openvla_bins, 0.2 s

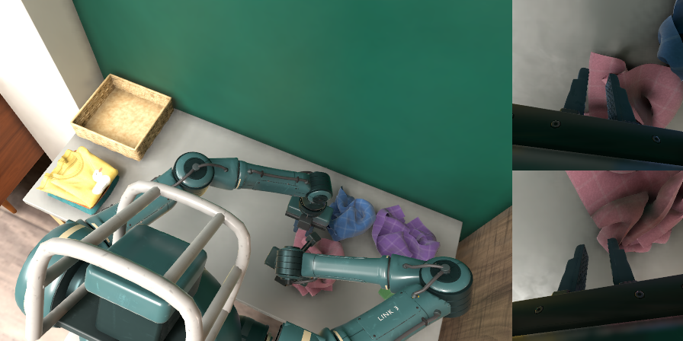R 83 256 1091, 4 28 96, 87 47 -17, 26. L 128 164 1159, -9 59 80, 92 35 -15, 23. Base. Camera 1911, 5 -48 -88

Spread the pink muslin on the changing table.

128 129 130 128 128 128 61 128 128 130 128 128 128 53 128 128 128
